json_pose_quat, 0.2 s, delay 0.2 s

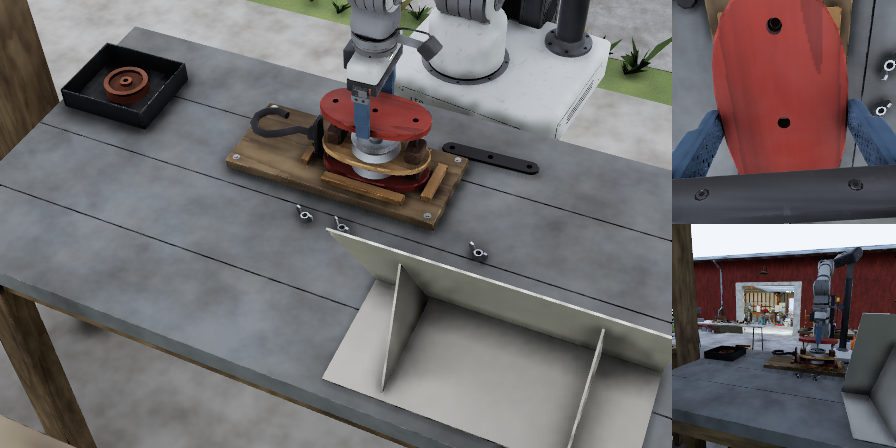R 441 30 963, 0 0 -100, 99 17 0, 93. Base. Camera 1413 615 1932, -56 -39 -73, -53 84 -4
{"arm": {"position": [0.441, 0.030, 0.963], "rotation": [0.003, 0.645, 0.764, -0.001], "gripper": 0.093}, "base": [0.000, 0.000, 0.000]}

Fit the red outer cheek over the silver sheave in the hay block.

{"arm": {"position": [0.442, 0.030, 0.955], "rotation": [0.002, 0.645, 0.764, -0.001], "gripper": 0.081}}
